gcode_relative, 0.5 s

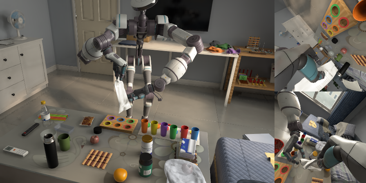R 861 -192 483, 1 0 -100, 50 86 0, 0, tips 18 47 154, 26 64 155, 9 56 78. L 813 -131 302, 67 -74 -9, 71 59 37, 14, tips 22 -33 153, 23 -82 155, 9 -54 93. Camera 2145 -167 967, -91 7 -41, 6 100 3

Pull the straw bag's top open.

T1 G91 G1 X0.0 Y-0.1 Z0.0
T2 G91 G1 X0.0 Y-0.1 Z0.0 A0.0 B0.0 C0.0 S5.2
T2 M100 (thumb) 0.1 -3.3 0.0
T2 M100 (index) 0.7 5.3 0.1
